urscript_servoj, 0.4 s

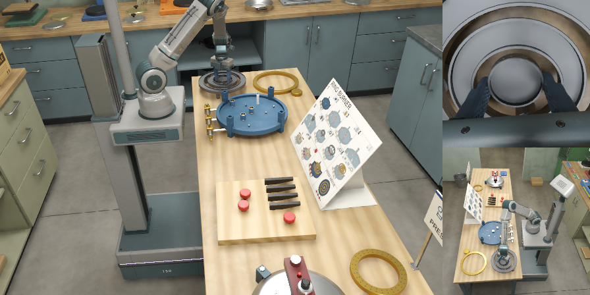R joints -18 43 41 113 -44 41 32, 362 355 41, 0 0 -100, 82 -58 0, 63. Torso joints 556. Base. Camera 313 -1391 922, 1 80 -60, 100 -5 -5
servoj([-0.3094, 0.7587, 0.7197, 1.9725, -0.7733, 0.7104, 0.5570])
rq_move(108)
set_torso([0.556])
set_base([0.000, 0.000, 0.0000])

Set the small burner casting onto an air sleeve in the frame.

servoj([-0.2406, 0.6594, 0.8119, 1.9575, -0.6616, 0.8144, 0.4702])
rq_move(131)
set_base([0.000, 0.000, -0.0001])
